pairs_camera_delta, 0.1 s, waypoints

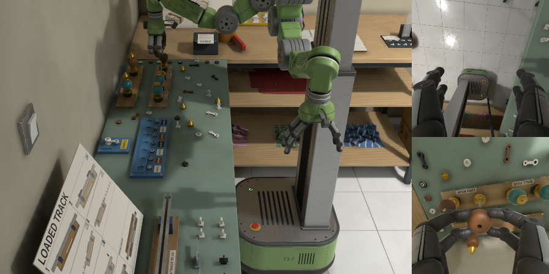R -203 -360 2119, 1 84 55, -12 55 -83, 26, tips 18 -23 129, 18 19 130, -18 19 130, -18 -21 131. L 300 23 1414, 0 83 56, -100 4 -5, 126, tips 18 74 147, 18 -74 147, -18 -74 147, -18 74 147. Base. Camera 1016, -1 -83 -56

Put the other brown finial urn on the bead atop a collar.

R: position x=+7 y=+12 z=+9 rotation rx=+0.2 ry=+0.2 rz=+0.1 grip=-15 thumb thumb_x=+0 thumb_y=+1 thumb_z=-1 index index_x=+0 index_y=-7 index_z=-3 middle middle_x=+0 middle_y=-7 middle_z=-3 ring ring_x=+0 ring_y=+9 ring_z=-4 | L: position x=+1 y=-1 z=+0 rotation rx=+0.0 ry=+0.0 rz=+0.1 | base forward=+0 left=+1 turn_left=+0.0
